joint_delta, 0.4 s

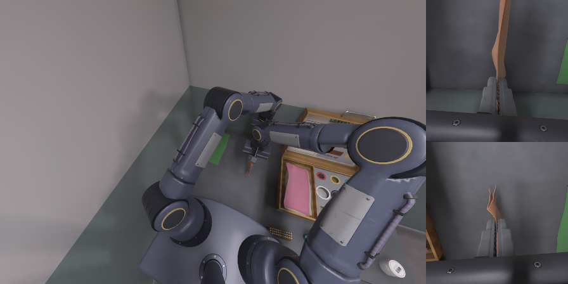R joints -24 47 8 99 -32 50 49, 428 6 147, 0 -1 -100, -10 99 -1, 3. L joints -22 64 -6 58 -15 65 32, 601 23 146, 0 0 -100, -10 100 0, 2. Torso joints 571. Base. Head 26 54. Camera 40 32 774, 52 25 -81, 44 -90 0

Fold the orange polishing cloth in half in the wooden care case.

R468401479611475533525503 L462424525621533434555498 B500500500
